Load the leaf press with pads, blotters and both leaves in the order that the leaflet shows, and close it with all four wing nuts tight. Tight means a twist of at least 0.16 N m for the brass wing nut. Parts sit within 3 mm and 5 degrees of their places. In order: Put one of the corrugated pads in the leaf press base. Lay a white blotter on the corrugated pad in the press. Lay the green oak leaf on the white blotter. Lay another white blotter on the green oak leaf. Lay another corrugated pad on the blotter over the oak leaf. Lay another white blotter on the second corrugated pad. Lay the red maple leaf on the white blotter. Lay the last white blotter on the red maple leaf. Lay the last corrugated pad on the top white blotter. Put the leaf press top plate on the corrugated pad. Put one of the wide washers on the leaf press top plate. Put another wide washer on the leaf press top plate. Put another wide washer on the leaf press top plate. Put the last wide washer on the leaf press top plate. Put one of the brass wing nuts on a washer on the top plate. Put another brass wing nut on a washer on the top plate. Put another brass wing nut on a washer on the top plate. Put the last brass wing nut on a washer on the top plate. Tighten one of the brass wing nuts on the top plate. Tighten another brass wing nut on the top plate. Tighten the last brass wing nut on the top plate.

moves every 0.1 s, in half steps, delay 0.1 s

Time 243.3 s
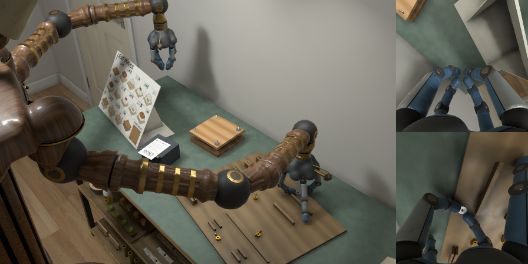C537 R578797542500600500400500501015t500482663i642500661m499517663r364500666e510713463 L451741695500600500429500429016t500518679i518500679m500482678r482500679e349674667

R492466504500506500500
R471458524500530500500
R445454549500556500500
R432458561500566500500
R429466564500568500500
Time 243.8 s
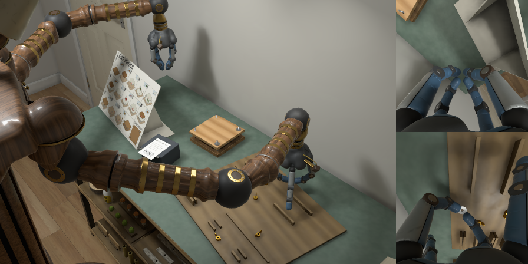C537 R571788549501600500404501529015t500482663i642500662m499517663r365500666e511711462 L451741695500600500429500429016t500518679i518500679m500482678r482500679e349674667

R426474567501570503500
R423476568501572503500e497510544
R423478568499572502500e498504548
R421480570499572502500e496508554
R421482570499572502500e493512557
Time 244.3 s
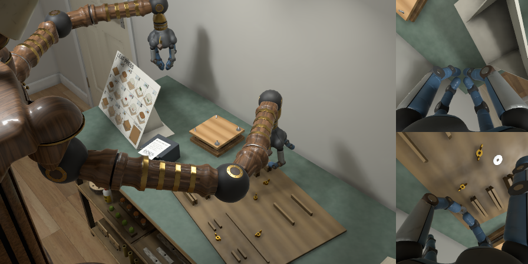C537 R550781567501600500444500583015t500482663i642500662m499517663r365500666e510713469 L451741695500600500429500429016t500518679i518500679m500482678r482500679e349674667

R422484570500572500500
R422486570500572500500
R420486572502574501500
R417488573502574501500e484514571
R419488573500576500500e481510574
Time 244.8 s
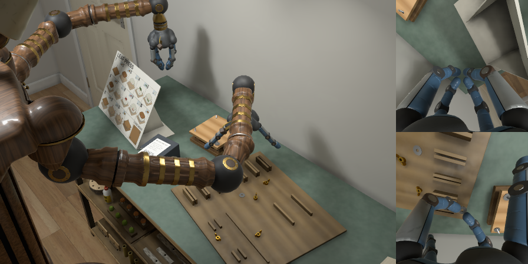C537 R529777587501600500511500599015t500482663i642500662m499517663r365500666e507718483 L451741696500600500429500429016t500518679i518500679m500482678r482500679e349674667

R417488573500576500500e477510577
R417490573502576501500
R417492573502576501500
R417492573502576501500
R420494572502574501500e463508582
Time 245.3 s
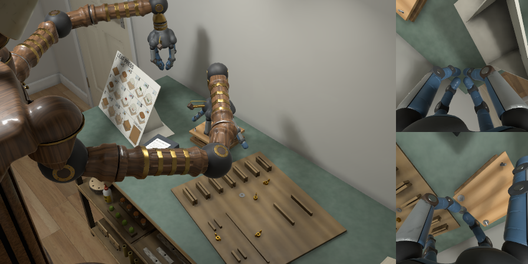C537 R506775608500600500575500567015t500482663i642500662m499517663r365500666e501721503 L450741696500600500429500429016t500518679i518500679m500482678r482500679e349674667

R420496572500574500500e460504579
R422498570500574500500e455506575
R427502563502568501500e454508571
R443504548503552499500e463508553
R469512523503526499500e478508526
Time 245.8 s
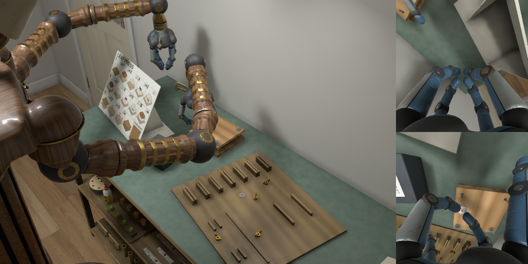C537 R485775627500600499600500505015t500482663i642500662m499517663r365500666e489724523 L450741696500600500429500429016t500518679i518500679m500482678r482500679e349674667

R492516504
R501512496
R502506494
hold
Rt500503498m501498499
